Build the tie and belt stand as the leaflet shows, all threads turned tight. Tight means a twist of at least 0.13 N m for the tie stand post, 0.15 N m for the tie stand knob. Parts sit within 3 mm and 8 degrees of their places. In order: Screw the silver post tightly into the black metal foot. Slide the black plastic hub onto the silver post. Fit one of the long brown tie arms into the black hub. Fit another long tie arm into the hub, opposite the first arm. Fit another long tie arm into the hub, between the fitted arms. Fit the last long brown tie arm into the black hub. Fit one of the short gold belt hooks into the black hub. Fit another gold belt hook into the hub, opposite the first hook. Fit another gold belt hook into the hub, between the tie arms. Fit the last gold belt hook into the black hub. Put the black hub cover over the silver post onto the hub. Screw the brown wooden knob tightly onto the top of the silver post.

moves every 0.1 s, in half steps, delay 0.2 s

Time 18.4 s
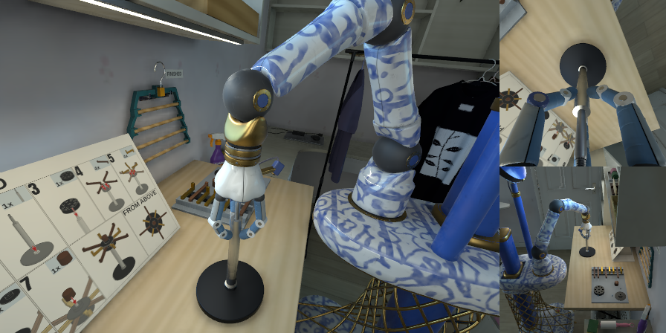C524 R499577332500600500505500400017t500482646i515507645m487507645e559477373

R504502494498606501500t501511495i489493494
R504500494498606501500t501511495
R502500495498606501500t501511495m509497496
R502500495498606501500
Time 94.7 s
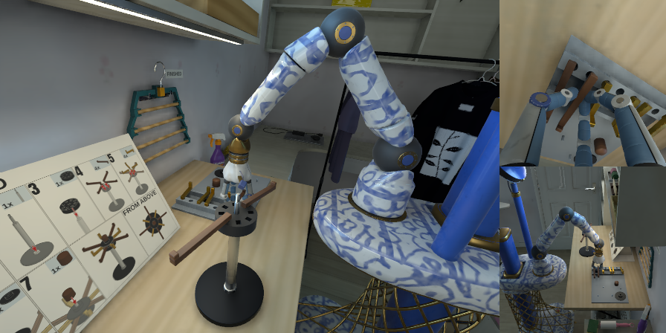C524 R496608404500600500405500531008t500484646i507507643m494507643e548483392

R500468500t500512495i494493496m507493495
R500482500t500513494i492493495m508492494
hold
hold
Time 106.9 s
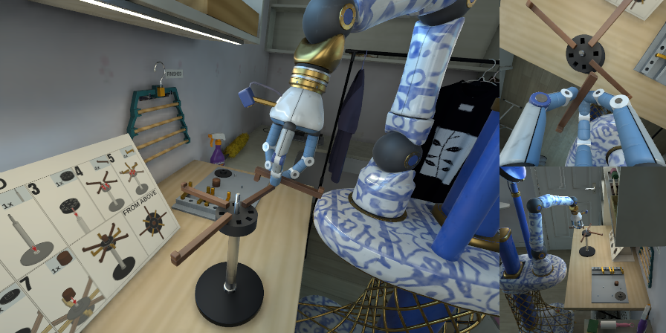C524 R515548332488598486542518589006t500484646i506506644m494506643e589465384

R496540491499504496500
R500524500
R499508503
Rt500511495i493493495m505493496
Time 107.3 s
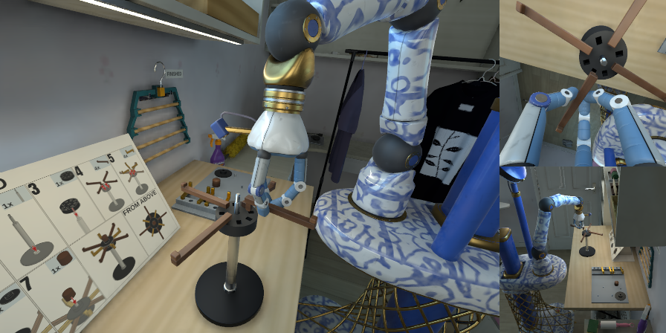C524 R512556323500599485556512582006t500484646i506506644m494506643e575469379

Rt500509496i495495496m502494498
R500500500
hold
Ri496495497m504495497
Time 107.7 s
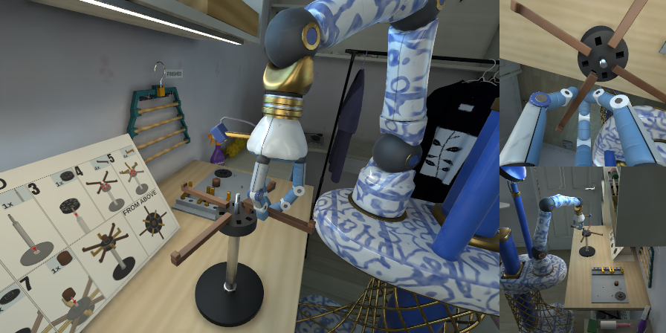C524 R512557324499599485556513582007t500483647i506506643m494506643e575469379

hold
hold
R502500499502498499500
R506504498504496500500
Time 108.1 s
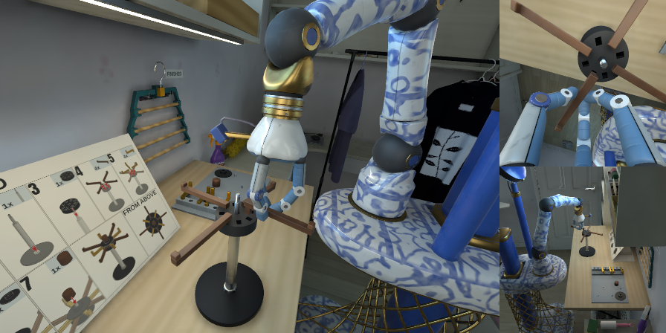C524 R512557324499599485556513582007t500483647i506506643m494506643e575469379

R504510499
R503514501
R501516502
R500516500
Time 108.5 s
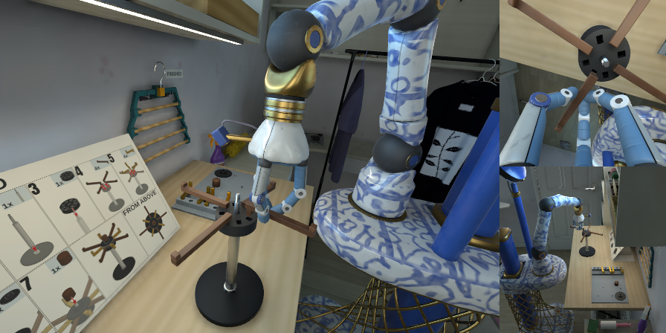C524 R512558323499599487555511583007t500483647i506506643m494506643e574469378

R500518500
R498518501
R498510501
R500502500
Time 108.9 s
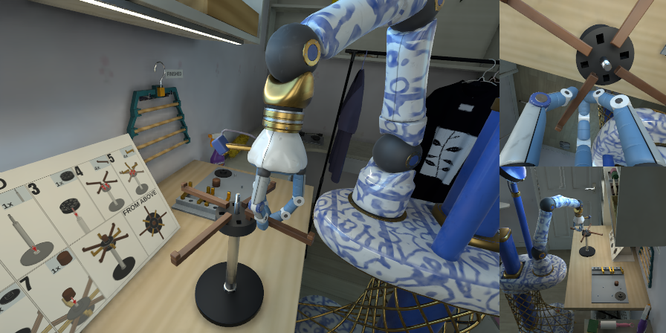C524 R512562323499599487555511583007t500483647i506506643m494506643e573469378

hold
hold
hold
Rt500506497i500497499m500497499
R500500500t500500499i507501502m493501502
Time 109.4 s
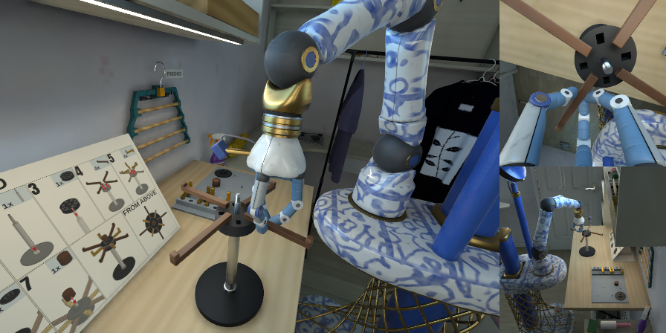C524 R512564324499599487555511583007t500483647i506506643m494506643e573470378

Rt500496500i511504503m489504503
Rt500496500i511504503m489504503
Rt500497500i510503502m491503502
Rt500499500i504501501m496501501
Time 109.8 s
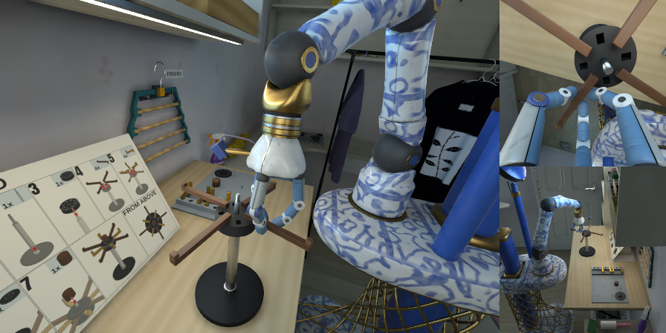C524 R512564323499599487555511583018t500481647i513509645m487509645e573470378

Rm499500500
hold
R500496500
R500490500
R500476500
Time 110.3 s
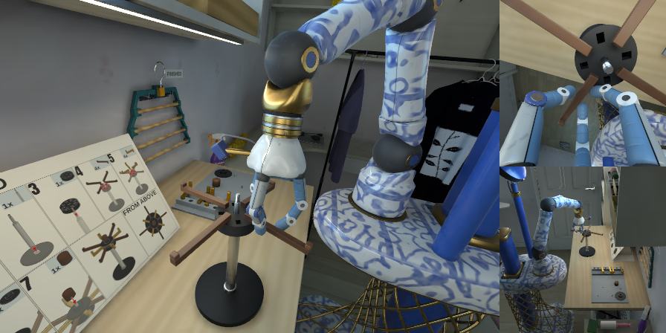C524 R512564323499599487555511583026t500479647i518511646m481510646e573470378

R500462504500498500500i499500500
R494460524501488508500
R488464547503476518500
R479478576504464528500t500501500m501500500
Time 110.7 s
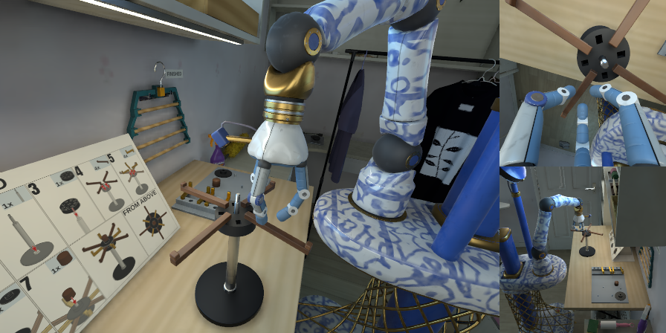C524 R512558324499599487553512584027t500479647i518510647m481510646e574469378

R472494596507452536500
R463512606512446538500
R456524606517444534500
R449536603521444528500
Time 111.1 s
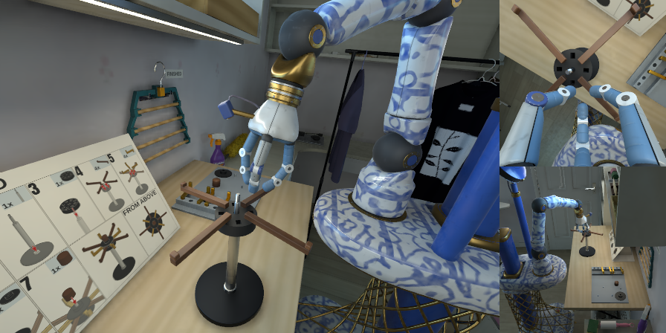C524 R505554342479597487521518596025t500479647i518510647m482510646e586465384

R443546598524448523500
R441554593526450518500
R439558587528452513500
R434562587529452508500
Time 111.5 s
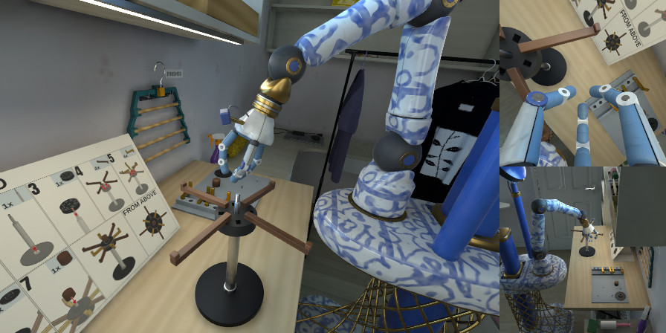C524 R493563365464593490478503598025t500480647i518510647m482510646e587465388

R434562587527452505500
R434560587527452498500
R430558588527452492500
R429554589523452483500
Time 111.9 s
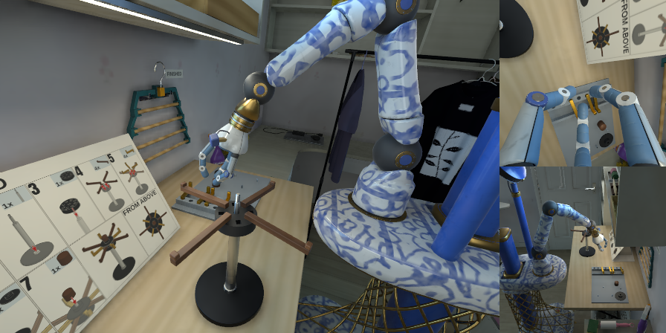C524 R479576384462593495445482581025t500480647i518510647m482510646e571469392

R429550591519452476500
R429544589514454469500
R433540583512458463500
R446540567508466469500
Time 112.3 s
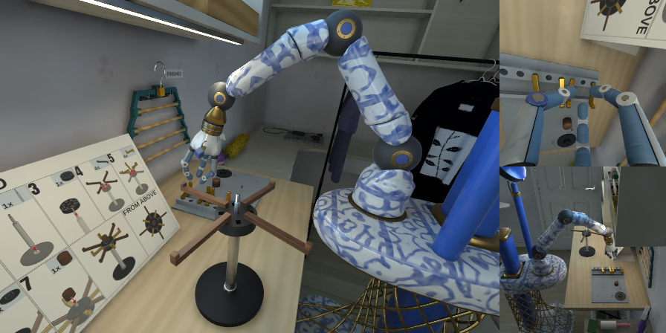C524 R463588404478598498416482552025t500480647i518510647m482510646e550482403

R461540549504474477500
R480540527502486489500
R493538509
R498522501
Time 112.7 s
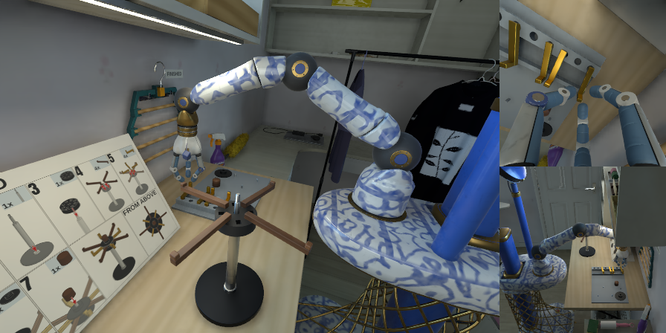C524 R453597418500600499404500529025t500480647i518510647m482510646e531505411

hold
R500500500
R500500500
hold
hold
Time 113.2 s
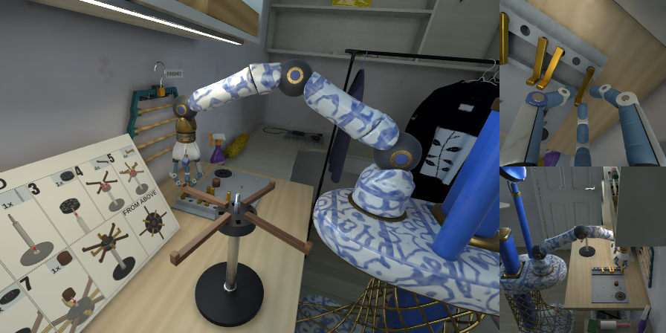C524 R453602418500600500404500529025t500480647i518510647m482510646e529509411

hold
R494504500500486500500
R489512500500474500500
R492520501500480500500
R496522501500492500500
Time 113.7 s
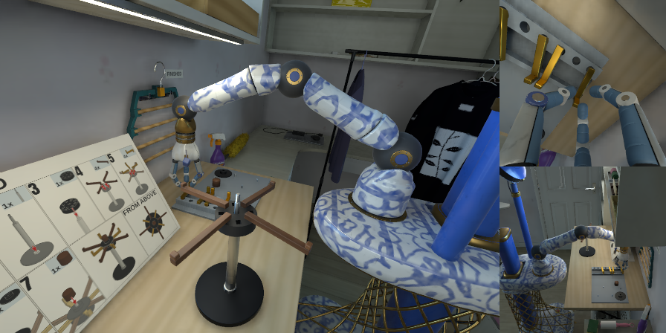C524 R452602418500600500402500522025t500480647i518510647m482510646e529510411

R498524501
R500524500
R500524500
R500520500
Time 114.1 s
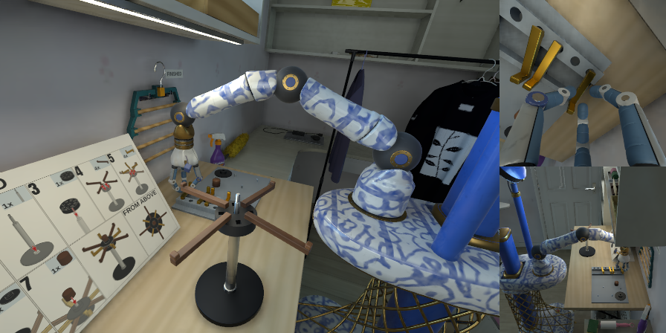C524 R451608418500600500401500516025t500480647i518510647m482510646e527514412

R500512500
hold
Ri503501502
Rt500503500i501500502m502499500
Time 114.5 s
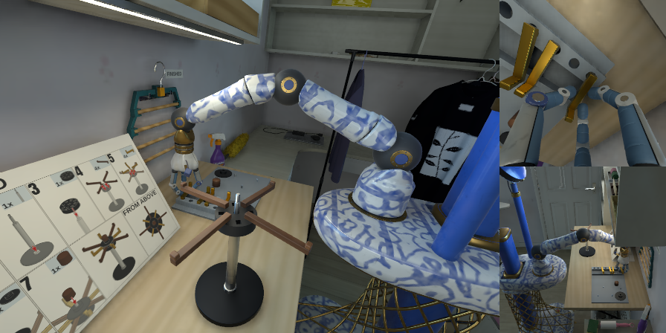C524 R451611418500600500401500516023t500480647i515509645m482510646e526516412

Rt500505500i499499502m504498500
Rt500505500i499498501m504498500
Rt500501500i502500501m504498500
Rt500503498i499498499m503498498
Rt500508496i492495496m508494495
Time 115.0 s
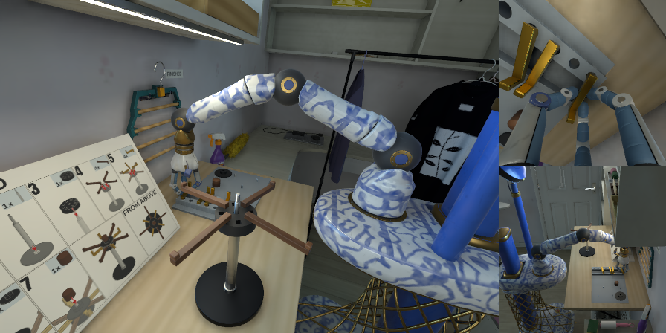C524 R451611418500600500401500516017t500483647i512508646m485509647e526516412

Rt500513494i487491492m512491492
Rt500510496i491493495m507494496
R500496500i496494497m502495498
R500486500t500510495i499494498m500495499
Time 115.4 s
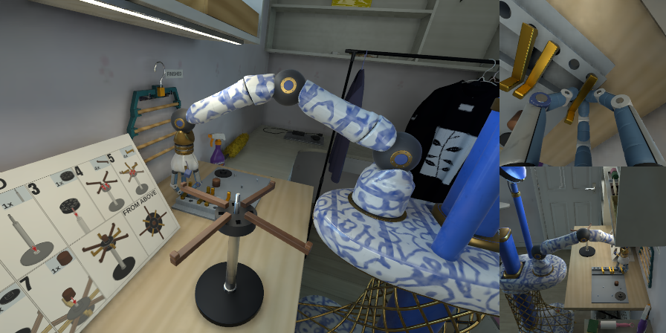C524 R451611418500600500401500516008t500484646i506507643m492507643e526516412

R500474500
R500464500
R500458500i499492498m500494499
R500460500
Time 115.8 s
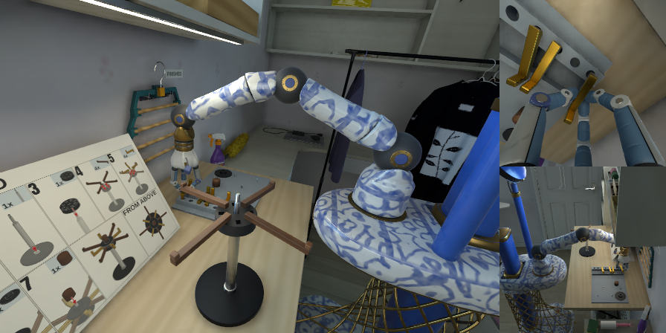C524 R451607418500600500401500516009t500484646i507507644m491507644e527515412

R500466500
R502482499t500512494i500492498m499495499
hold
hold
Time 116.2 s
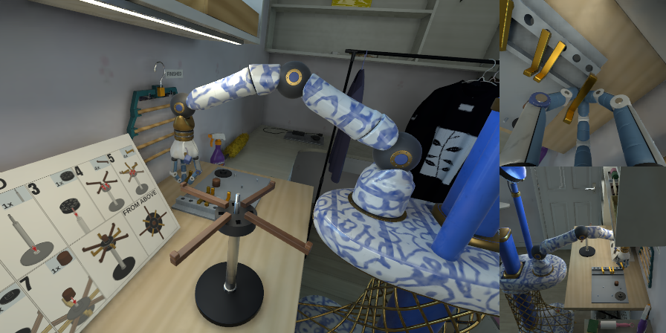C524 R451600418500600500401500516009t500483646i507506644m491507644e529511411

R504484492501492502500
R512466481502482506500
R525460463505468513500t500513494i501491498m498494500
R533460447507452519500
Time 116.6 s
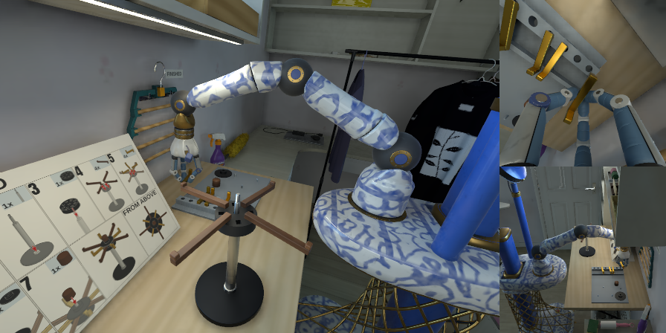C524 R452597417498600500401498511009t500484646i507506644m491507644e530509411

R545454427511436524500
R555448413516426526500t500514493i499490497m500493498
R559446405519420523500t500515492i498489496m502491497
R558448404523416517500i497488495
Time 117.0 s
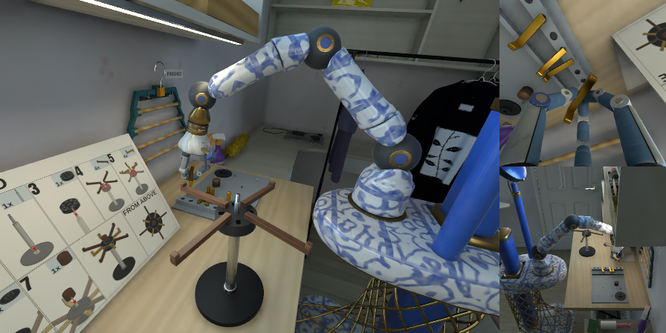C524 R460587403481598504406483470009t500484646i507506644m490507644e542491407

R556448404526418512500
R556446404524418508500i498488496m500492498
R554446405525418504500t500513494i492493494m509494494
R554446405526418501500
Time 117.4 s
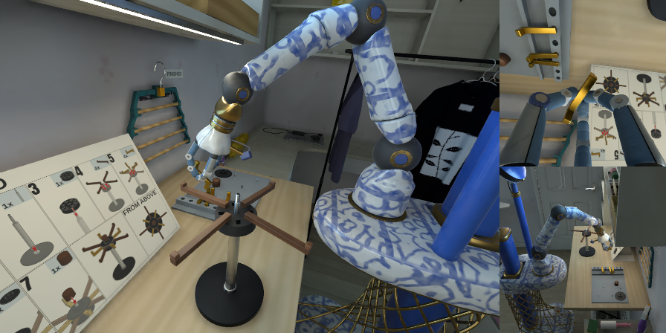C524 R472575382464593504446483417008t500483646i507506643m491506644e560475399

R553446401527418498500
R553446401527418498500
R550446405525416499500
R550446405525416497500
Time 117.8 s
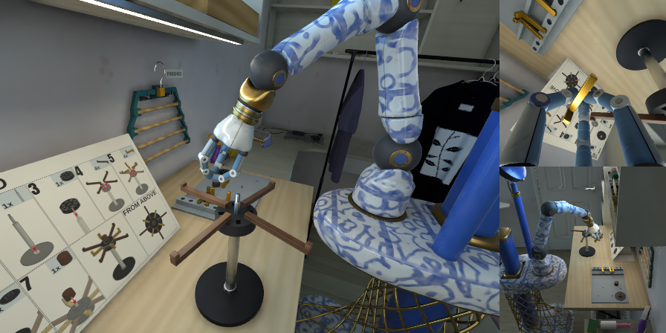C524 R484563360461592499507502400007t500484646i506506643m493506643e573469394

R548448405525418497500
R545452408525418497500e501500497
R542458412524416495500
R535466416523416493500
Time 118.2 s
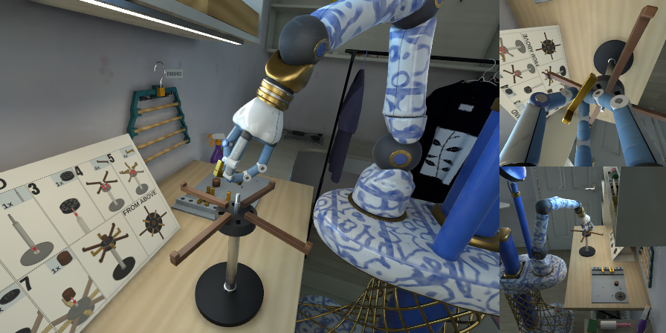C524 R496551339463593493565521427007t500484646i506506643m493506643e581466390

R524484427523418487500
R511504438523422481500
R498530456517434477500
R493550471513446478500
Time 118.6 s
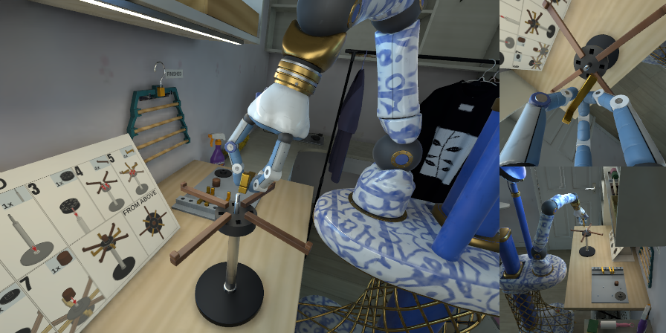C524 R504545322475596491596524485007t500484646i506506643m493506643e572469391

R495552487508470486500
R499544496
R501524502t500509496i497495498m503496498
R501506502498500501500
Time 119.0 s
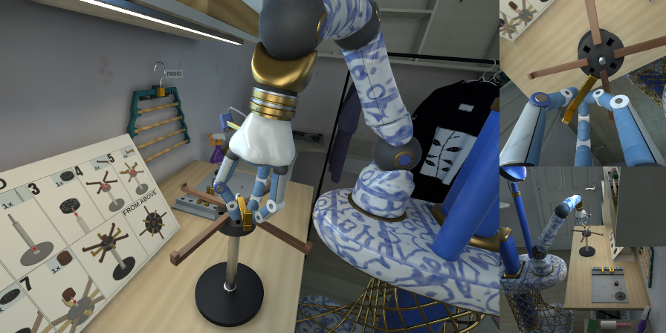C524 R503556316490599493598511519007t500484646i506506643m493506643e553479389

hold
hold
hold
hold
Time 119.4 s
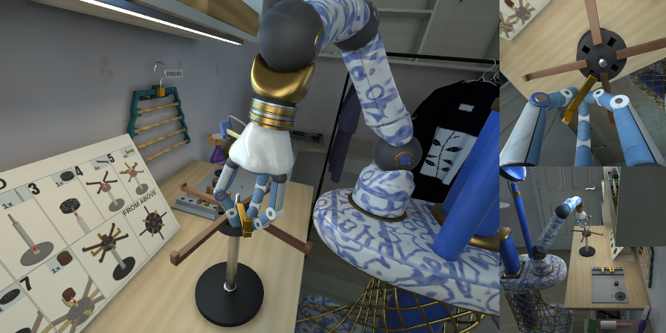C524 R503558316490599493598511519008t500483647i506507643m493507643e552480389

hold
R500506500
R500514500499500503500
R500516500
R501516502
R498518501
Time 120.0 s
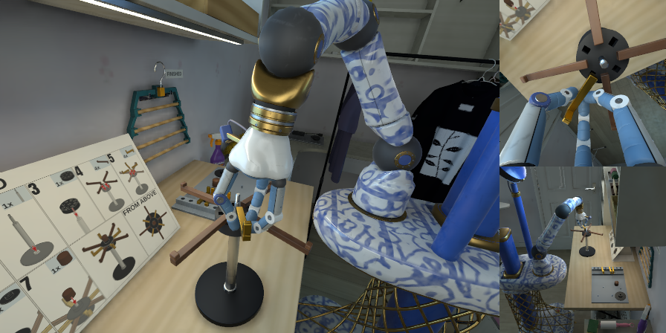C524 R503560316489599492597512519008t500483647i506507643m493507643e552480389

R500518500
hold
R501502502
hold
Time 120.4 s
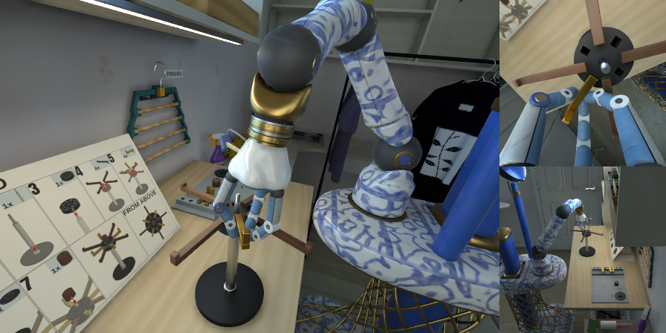C524 R503563316489599492597512519008t500483647i506507643m493507643e551480389

hold
Ri497495497
Rt500506497i500497499m500498499
Rt500500499i507501502m494501502
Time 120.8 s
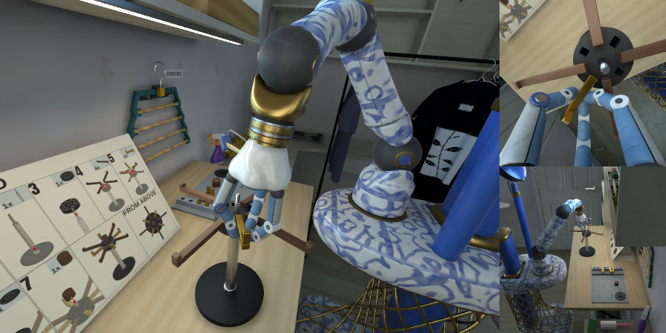C524 R503563317489599492597512519008t500483647i506507643m493507643e551480389

Rt500496500i511503503m490503503
Rt500496500i512504503m489503503
Rt500497500i512503503
Ri511503502m497501501
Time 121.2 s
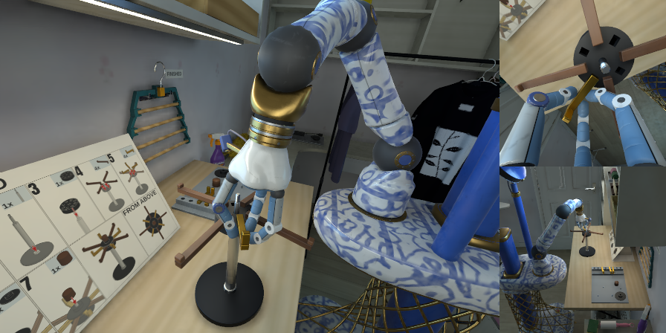C524 R503563316489599492597512519017t500481646i511509645m486509645e551480389

Ri511502502
Ri511502502
R497500503i511502503
R497494503
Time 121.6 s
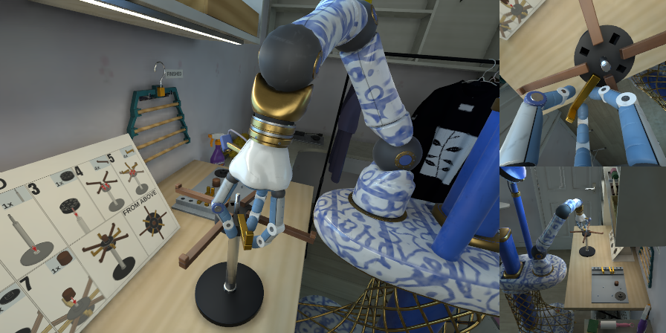C524 R503563316489599492597512519025t500479646i516511645m482511647e551480389

R499478503
R500464504500502500500i506500502
R504456518495520504500i499499500
R509456535489540506500t500501500i494499499m501500500
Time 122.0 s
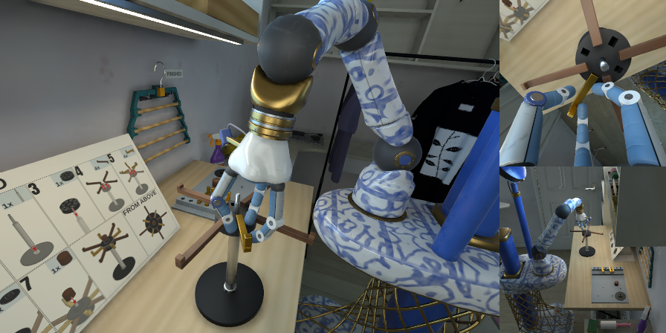C524 R503560317489599492598512518031t500479646i524512648m481511647e552480389

R512462555486560507500t500502499i492498497m504498498
R510476567482574509500t500507498i488495495m509495496
R508488572478582508500t500501500i496499499m502499499
R505498575475582507500t500504499i494497498m505497498
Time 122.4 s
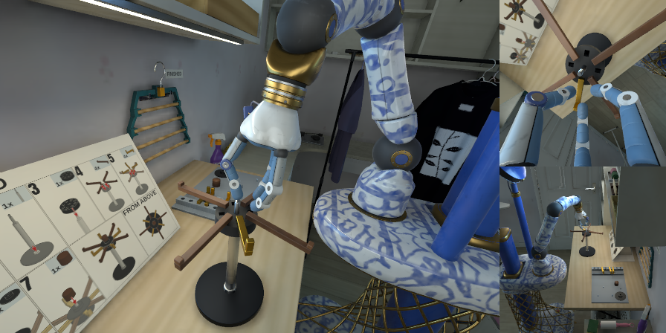C524 R504551326481598489597517482024t500480646i519510646m483509646e565472393

R493510577475580503500t500497501i503502502m495503502
R482522577477580500500t500497501
R472534579476580498500
R467542578476580498500m498501501
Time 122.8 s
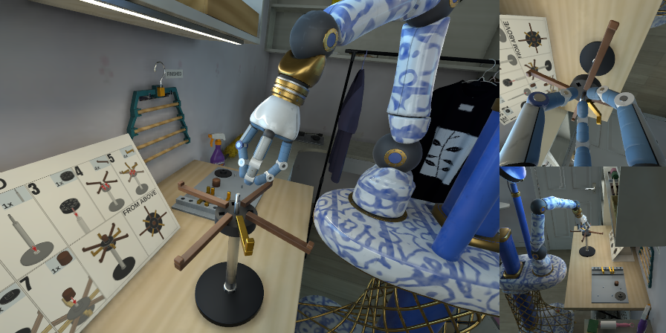C524 R503552342469594487565511425018t500482646i515509645m486508645e588465389

R460552581478580498500
R452558582480580497500
R450560583479580495500
R450562583477580496500
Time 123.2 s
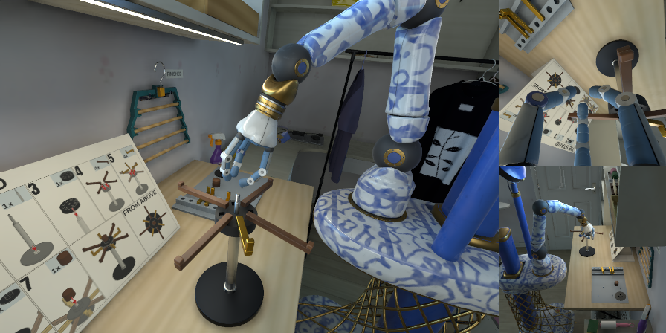C524 R495562360465593490509493401024t500480646i517510646m482510646e585465392

R450560583478580493500
R451556580479580491500
R453552580481580488500
R457548580480580486500
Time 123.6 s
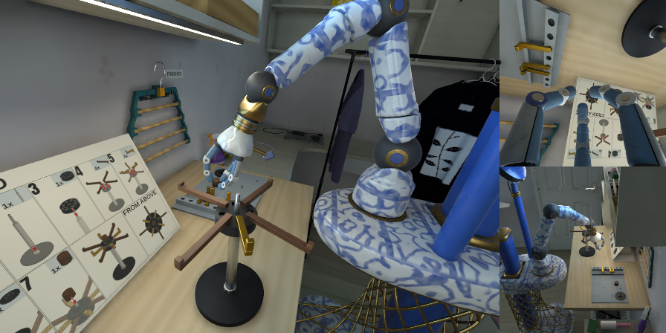C524 R483576379467594496449478417024t500480646i517510646m482510646e571470400

R462542581482580481500
R465538577485580478500
R467538577489580476500
R468536574491578476500
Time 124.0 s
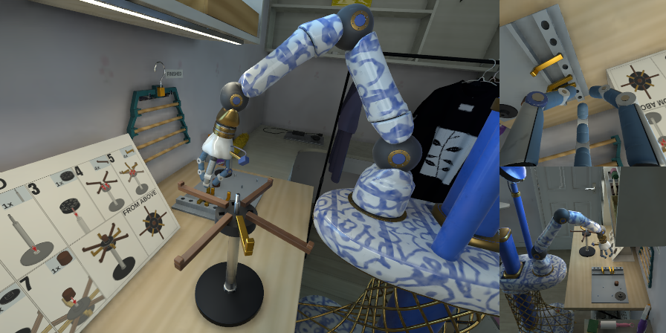C524 R474587397479598499408480466024t500480646i517510646m482510646e557478406

R473538564496566478500
R479540546500550483500
R488540526501530491500
R496536508
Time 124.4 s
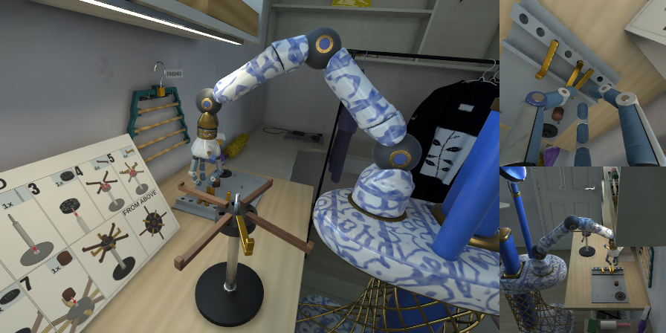C524 R468596412497600500402498520024t500480646i517510646m482510646e543491409

R501522502
R502506499500500500500
hold
hold
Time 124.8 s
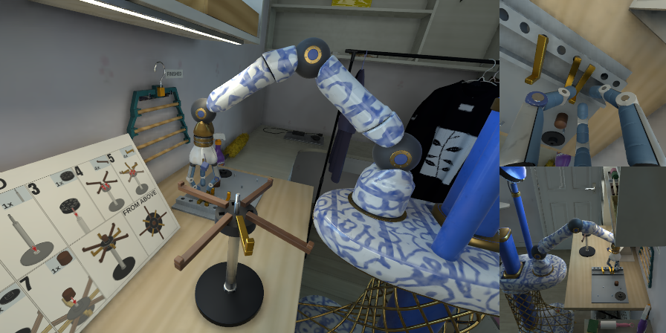C524 R468602414500600500404500528024t500480646i517510646m482510646e537497410

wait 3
R499512498500502500500
R500524496
R500528496500502500500
R499528498
